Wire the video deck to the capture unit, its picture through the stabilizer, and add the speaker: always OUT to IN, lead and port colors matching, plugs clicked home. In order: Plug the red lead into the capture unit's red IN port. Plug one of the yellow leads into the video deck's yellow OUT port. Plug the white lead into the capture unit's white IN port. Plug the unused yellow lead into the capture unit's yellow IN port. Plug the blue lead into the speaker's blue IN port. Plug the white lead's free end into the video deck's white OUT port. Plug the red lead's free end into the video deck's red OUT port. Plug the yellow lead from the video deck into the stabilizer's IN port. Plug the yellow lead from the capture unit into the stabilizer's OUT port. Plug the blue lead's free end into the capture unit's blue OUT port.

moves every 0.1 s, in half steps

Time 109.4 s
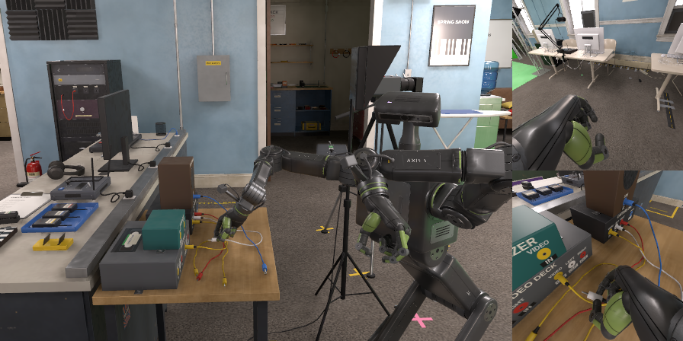C516 R463661597460584462466525591000t518536605i519557607m506545562r490543555l478542550e514604663 L557606451463586464430500572012t517473606i518434608m506457574r490460566l479461559e629563467

R463508522496536494500
R463510517496534494500
R462512513496534494500
R463512509497528495500
R470510503499518497500
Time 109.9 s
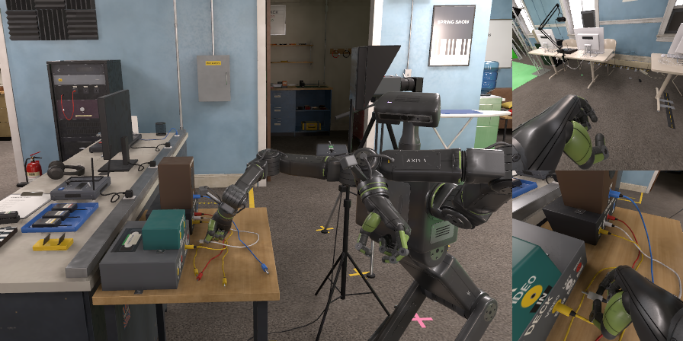C516 R452665601455585472496529596000t518536605i519557607m506545562r490543555l478542550e511605655 L557606451463586464430500572012t517473606i518434608m506457574r490460566l479461559e629563467

R481504500t503513494
R493500502500502500500
R499498502
hold
hold
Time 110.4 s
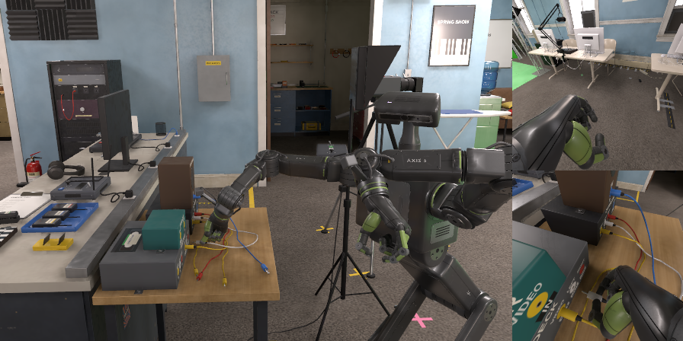C516 R450666602454585473498529596000t519536606i519557607m506545562r490543555l478542550e510606653 L557606451463586464430500572012t517473606i518434608m506457574r490460566l479461559e629563467

R494496500
R487494502499498497500
R485494501499498496500
R485494501499498496500
R487494502
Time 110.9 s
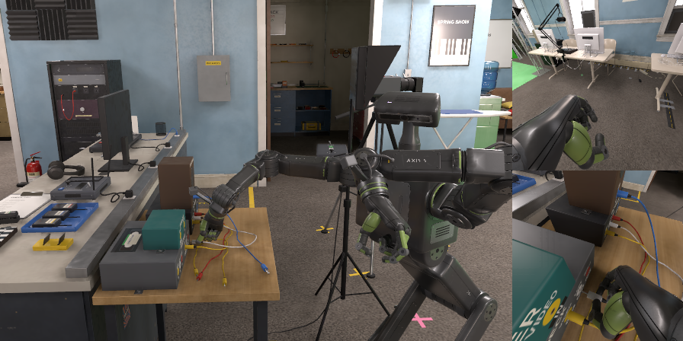C516 R446665602457586472497530595000t519536606i519557607m506545562r490543555l478542550e509606652 L557606451463586464430500572012t517473606i518434608m506457574r490460566l479461559e629563467

R489496501
R494496500
R496496501
hold
R497496501t502514492i503487491
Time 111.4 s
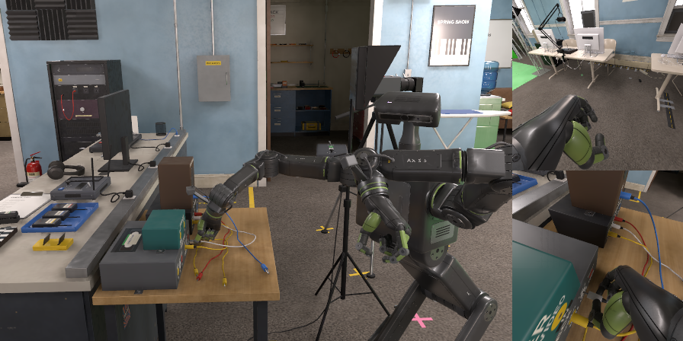C516 R444665602457586472497530595000t519536606i518557607m506545562r490543555l478542550e509606651 L557606451463586464430500572012t517473606i518434608m506457574r490460566l479461559e629563467

Rt502517490i503484489
R498498499t503519488i504482487
R498498499t503522486i505480485
Rt504524483i505477482
Rt504526481i506476480
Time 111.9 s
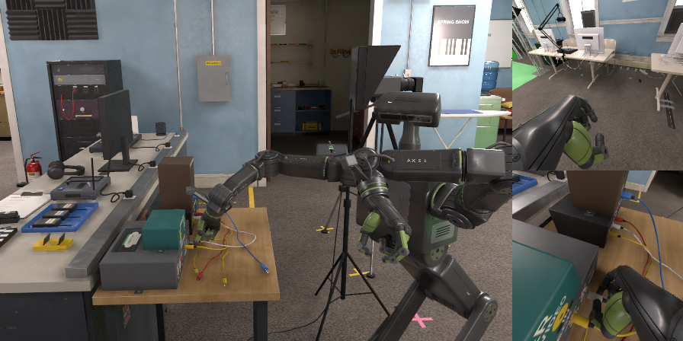C516 R444665602457586472497530595000t518536605i518557607m506545562r490543555l478542550e509606651 L557606451463586464430500572012t517473606i518434608m506457574r490460566l479461559e629563467

hold
hold
R494496500499504508500
R488496498499506516500
R484496497499504515500e497498491
R482496496e497492489
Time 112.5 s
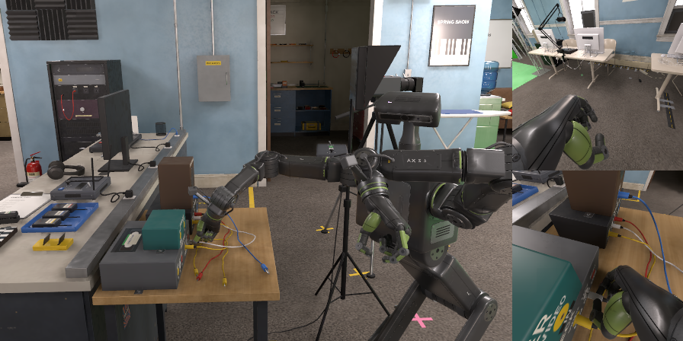C516 R443665602451583473498529596000t517537605i518558608m506545562r490543555l478542550e509606650 L557606451463586464430500572012t517473606i518434608m506457574r490460566l479461559e629563467

R480492498e495498488
R477492499499500504500e495502488
hold
R485496499
hold
hold
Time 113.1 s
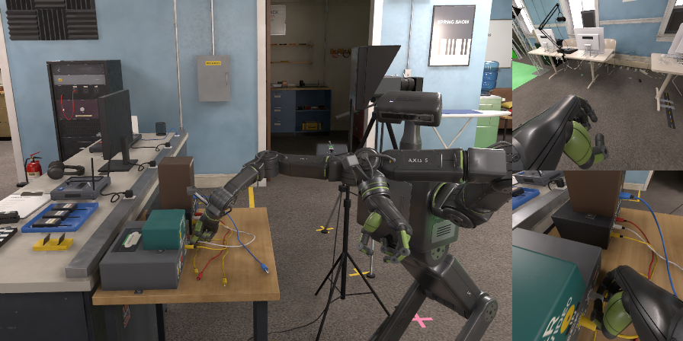C516 R441665601449582473498530596000t517537605i518558608m506545562r490543555l478542550e509606649 L557606451463586464430500572012t517473606i518434608m506457574r490460566l479461559e629563467

hold
R494496500
R502496501
R504496501
R506496502500500500500
hold
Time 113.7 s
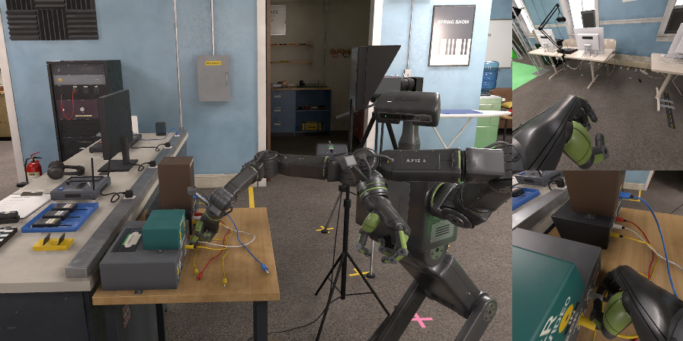C516 R441665601449582473498530595000t518537605i518558608m506545562r490543555l478542550e509605650 L556606451463586464430500572012t517473606i518434608m506457574r490460566l479461559e629563467

Rt504524483i506476482
Rt503520486i505479485m500501499r499501499l500501500
Rt502516490i504482489m500501498r499501498l500501499
Rt501511494i502488493
Rt500504498i501495498m500499500r501500500l500499500
Rt500499500i500501500m500499502r501499501
Rt500497500i500503500
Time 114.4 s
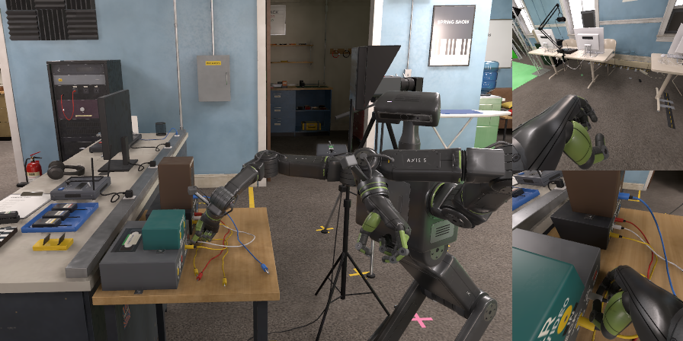C516 R441665602449582473498530595001t517535606i518559608m506545561r491544555l478542550e509605650 L557606451463586464430500572012t517473606i518434608m506457574r490460566l479461559e629562467

Rt500496500i499505500m500500501r500500501
Rt500495500i499505499m500499505r500499504l501499503
Ri500503500m500499506r500497505l501497504
Rt500499501m500500507r499499505l500499505
R502496501m500500506r499499503l500499503
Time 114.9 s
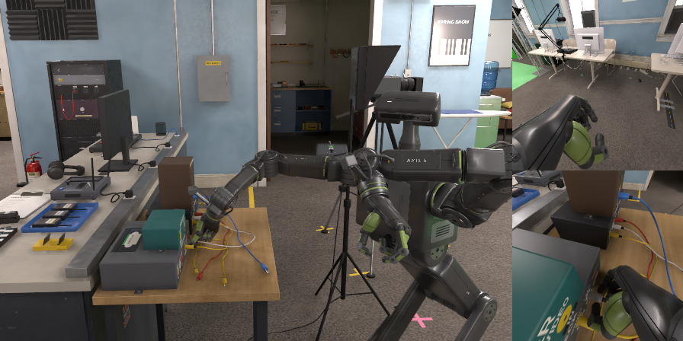C516 R442665602449582473498530595009t517530606i518564608m506544569r490541560l478539554e509605650 L557606451463586464430500572012t517473606i518434608m506457574r490460566l479461559e629563467

R505486504i500499500m500500505l501500502
R511474506r500500502l501500502
R526470504502496501500m500500502r500500502
R541472497504488501500r500500502l500500502
R545476490506480500500r500500502
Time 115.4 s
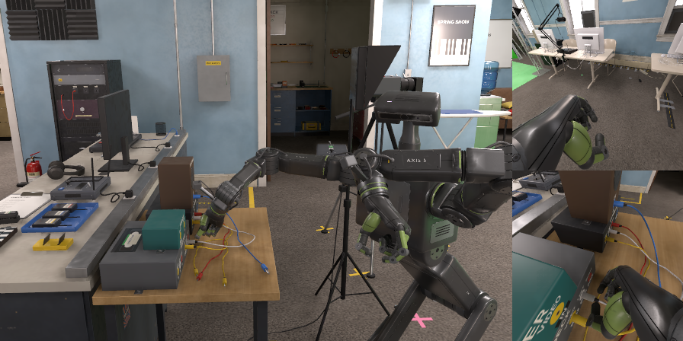C516 R447659602450582472494528596008t518530607i518564608m506544574r490541563l478539557e510603654 L557606451463586464430500572012t517473606i518434608m506457574r490460566l479461559e629563467

R544478483508470501500r500500502l500500502
R539482477510466501500
R536482472510466501500r500499501l501500501
R532484466508466501500
R527486462508466501500
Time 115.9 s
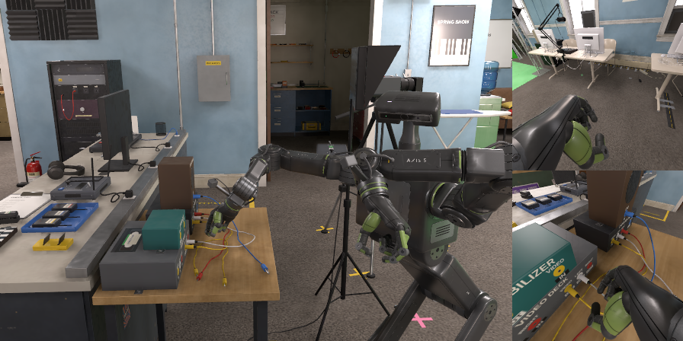C516 R457655595459584466465520591008t518531607i518564608m506544574r490540566l479539559e512601658 L557606451463586464430500572012t517473606i518434608m506457574r490460566l479461559e629563467

R524490459511466499500
R521492456511466499500
R515492454510466501500
R511494453510466501500e493488477
R509498454508466501500
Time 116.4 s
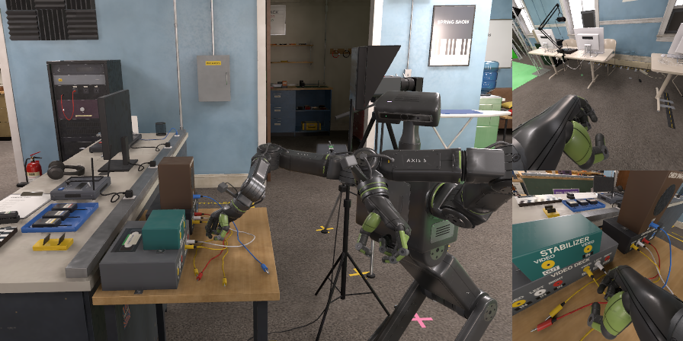C516 R462653583470588463437511577008t518530607i518564608m506544574r490540566l479539559e510599654 L557606451463586464430500572012t517473606i518434608m506457574r490460566l479461559e629563467

R507498454508466501500
R505500453510466501500
R501504452510466501500
R496508453508466501500
R494508454508466502500
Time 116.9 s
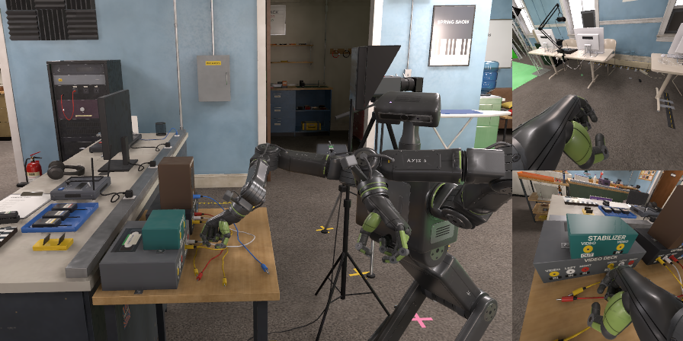C516 R462655569482591463416506554008t518530607i518564608m506544574r490540566l479539559e508598647 L557606451463586464430500572012t517473606i518434608m506457574r490460566l479461559e629563467

R491510457510466503500
R490514459510468501500
R488518460508468501500
R483522463508466501500
R478526470508466501500
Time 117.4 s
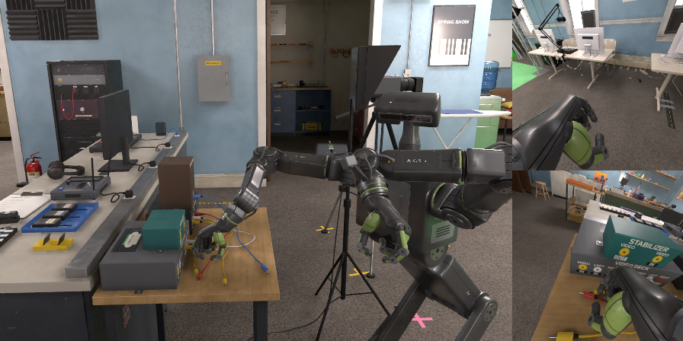C516 R459660558493594468403501525008t518530607i518564608m506544574r490540566l479539559e507600640 L557606451463586464430500572012t517473606i518434608m506457574r490460566l479461559e629563467

R476528477508468501500
R477528486506476502500
R480526491504484501500
R489518496502492501500
R498508499
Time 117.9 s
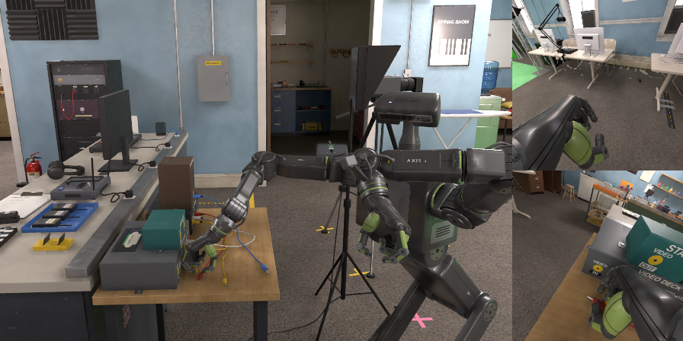C516 R453668554499596472400500505008t518530607i518564608m506544574r490540566l479539559e506603636 L557606451463586464430500572012t517473606i518434608m506457574r490460566l479461559e629563467

hold
hold
hold
R501506504
R500516506
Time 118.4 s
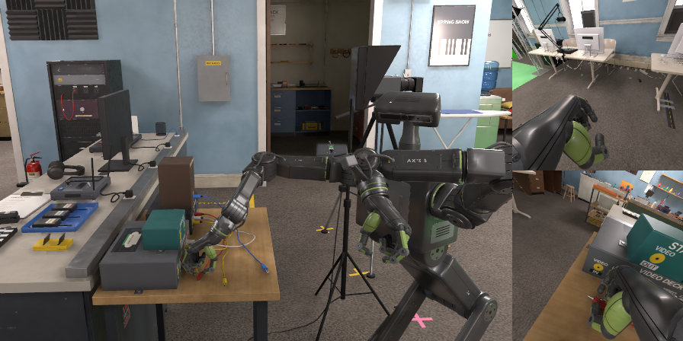C516 R453669555499596472400500505008t518530607i518564608m506544574r490540566l479539559e506604637 L557606451463586464430500572012t517473606i518434608m506457574r490460566l479461559e629563467

R501520504
R501518503
R502514501e500498494
R502512501e499502496
R502504501e499504496
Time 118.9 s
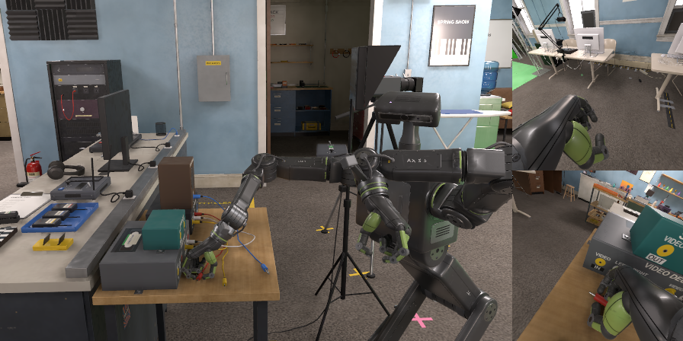C516 R453673555498596472400500505008t518531607i518564608m506544574r490540566l479539559e506605636 L557606451463586464430500572012t517473606i518434608m506457574r490460566l479461559e629563467

hold
R501504503500500500500
Rr500500501
hold
Rr500501501
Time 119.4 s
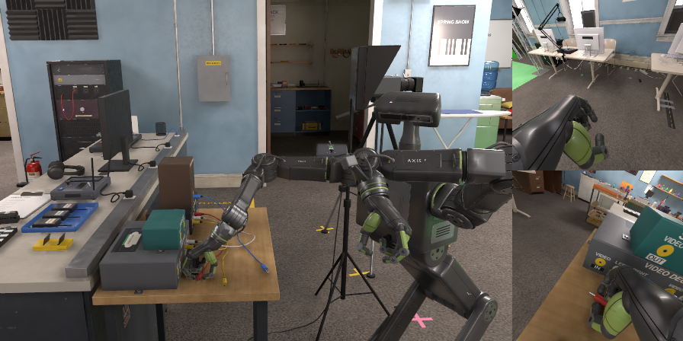C516 R453673555498596473400499505008t518530607i518564608m506544574r490540566l479539559e506605636 L557606451463586464430500572012t517473606i518434608m506457574r490460566l479461559e629563467

Rt500505500i500495500
hold
Ri501495500
Rt500499500i500499500
Rt500500498i501497498m500500499r500500499
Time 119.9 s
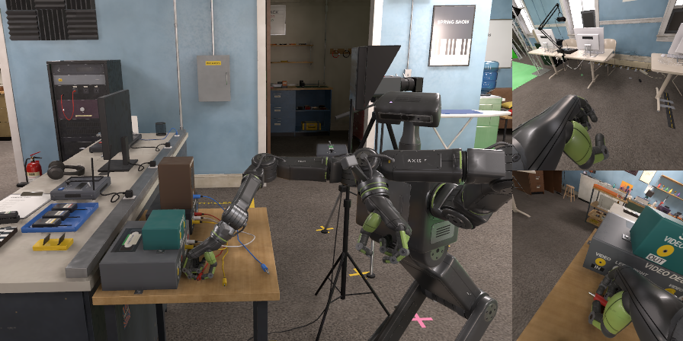C516 R453673555498596473400499505003t518534607i518560608m506544574r490541566l479539559e506605636 L557606451463586464430500572012t517473606i518434608m506457574r490460566l479461559e629563467

Rt500504497i501493496m500500497r500500497l500500498
R503502503t501508496i502492495
R506500502m500500497r500500497l501500497
R510496501t501509497i501492497m500500497r500500497
R518494502m500500497l501501498
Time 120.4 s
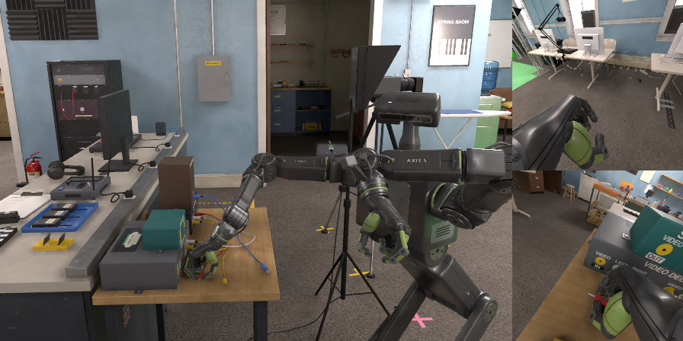C516 R454673555498596473400500505000t518535606i519557607m506544569r490540562l479539556e506605636 L557606451463586464430500572012t517473606i518434608m506457574r490460566l479461559e629563467

R523496501t501507497i501493497m500500497r500500497l500500498
R527496502t501505497i501495497m500500497l500500498
R527498502m500500497r500501497l500500498
R523498501t501504498i500496498m500500497r500501497l500501498
R518498502t501503499i501497499m500501498l500501498
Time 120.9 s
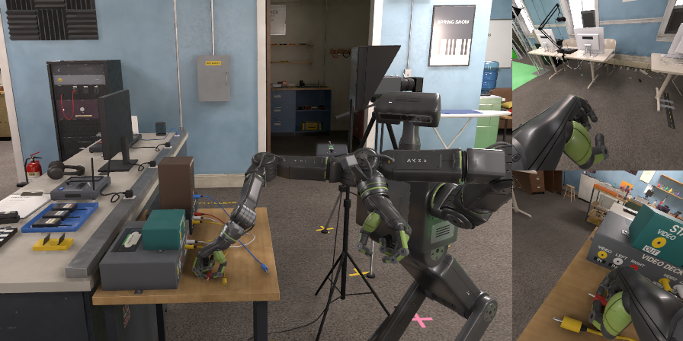C516 R460673555498596472400500505001t518535606i518558608m506544564r490541557l479540553e506605638 L557606451463586464430500572012t517473606i518434608m506457574r490460566l479461559e629563467

R512498502r500501499
Rl500501499
Ri500496498r499501499
hold
Rt500503499i500497499r500501500
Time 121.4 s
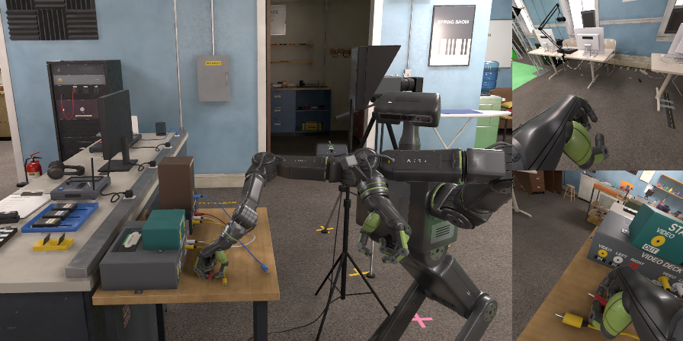C516 R461673555498596472400500505002t518534606i518558608m506545564r490542556l478541551e506605639 L557606451463586464430500572012t517473606i518434608m506457574r490460566l479461559e629563467

Rt500501500i501499500r501500500
Rt500499500i501501500
Rt500497500i500503500
Rt500495499i499505499
Rt500493501i499508499m500499505r500499504l500499504
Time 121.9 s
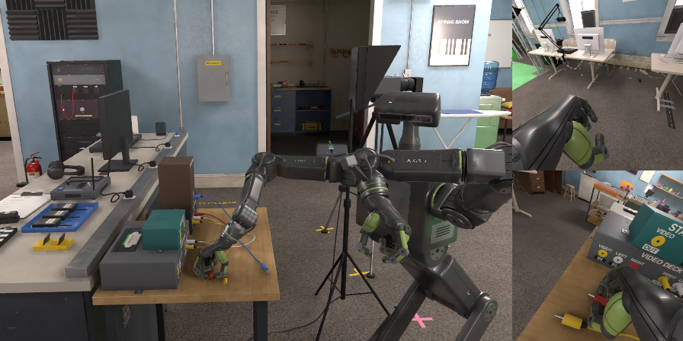C516 R461673555498596472400500505009t518530606i518562608m506545564r491542557l478541551e506605639 L557606451463586464430500572012t517473606i518434608m506457574r490460566l479461559e629563467

Rt500497500i499505499m500499507l500499503
Ri499502500m500499507r499499507l501498505
R501498503498500499500m500500505l501499504
R501498509487500500500m500500503r500499504l501499504
R501496515474500502500m500500502r500500502l500500502
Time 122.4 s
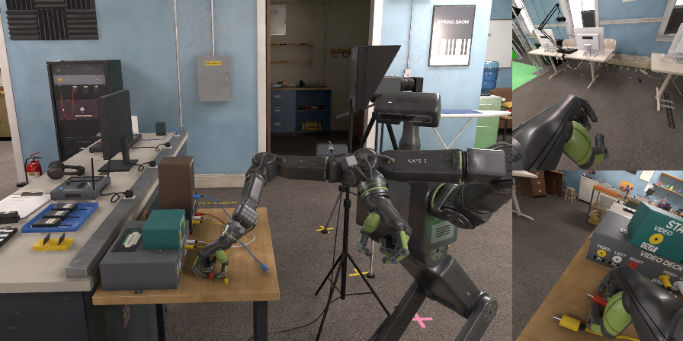C516 R461673556498594466400500505012t518528606i517566608m506543573r490540565l479539558e506605641 L557606451463586464430500572012t517473606i518434608m506457574r490460566l479461559e629563467

R503496518468500502500
R503498516468500500500r500500501l500500501
R501504511481500500500
R501508503
hold
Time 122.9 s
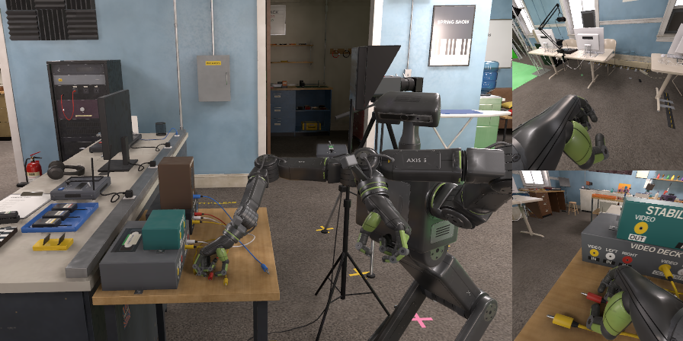C516 R461673558497587450400500505011t518528606i517566607m506543574r490540566l479539560e509610651 L557606451463586464430500572012t517473606i518434608m506457574r490460566l479461559e629563467

hold
hold
Ri500501501
Rt500505501i501496501
hold
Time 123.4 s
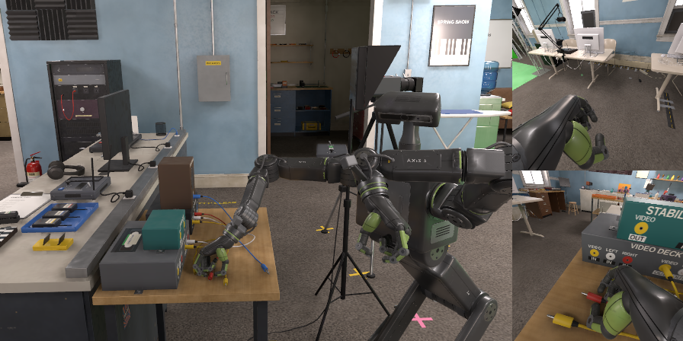C516 R461673558497586450400500505008t518530606i518564608m506543574r490540566l479539560e509610651 L557606451463586464430500572012t517473606i518434608m506457574r490460566l479461559e629563467

Ri500495500
Ri500495500
Rt499502500i500495500
R501504503t499502500i500495500
Rt499499500i500499500
